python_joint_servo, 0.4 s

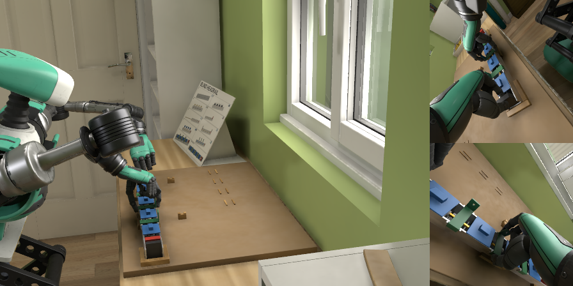R joints 129 12 -109 125 62 -89 112, 434 30 64, 11 -14 -98, 99 1 11, 32, tips 13 14 124, 15 76 125, 6 45 62, -10 43 56, -22 42 51. L joints 123 85 -105 125 115 -63 -58, 431 228 79, 13 4 -99, -2 100 4, 0, tips 15 -36 124, 16 -58 125, 7 -45 63, -10 -43 56, -22 -42 51. Torso joints 122. Base. Camera 396 -1399 686, 16 94 -30, 98 -18 -4
right.servo_j([2.255, 0.215, -1.909, 2.180, 1.076, -1.559, 1.961])
right.gripper.move(0.032)
right.move_thumb(0.013, 0.014, 0.124)
right.move_index(0.015, 0.076, 0.125)
right.move_middle(0.006, 0.045, 0.062)
right.move_ring(-0.010, 0.043, 0.056)
right.move_little(-0.022, 0.042, 0.051)
left.servo_j([2.145, 1.488, -1.834, 2.180, 2.014, -1.098, -1.011])
left.gripper.move(0.000)
left.move_thumb(0.015, -0.036, 0.124)
left.move_index(0.016, -0.058, 0.125)
left.move_middle(0.007, -0.045, 0.063)
left.move_ring(-0.010, -0.043, 0.056)
left.move_little(-0.022, -0.042, 0.051)
torso.move(0.122)
base.move(0.000, 0.000, 0.000)

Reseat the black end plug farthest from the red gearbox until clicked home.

right.servo_j([2.251, 0.214, -1.916, 2.181, 1.071, -1.557, 1.964])
right.gripper.move(0.017)
right.move_thumb(0.015, 0.035, 0.121)
right.move_index(0.017, 0.056, 0.121)
right.move_little(-0.021, 0.041, 0.052)
left.servo_j([2.130, 1.486, -1.840, 2.181, 2.003, -1.079, -1.015])
left.move_thumb(0.016, -0.049, 0.120)
left.move_index(0.018, -0.045, 0.121)
left.move_ring(-0.011, -0.043, 0.056)
left.move_little(-0.021, -0.041, 0.051)
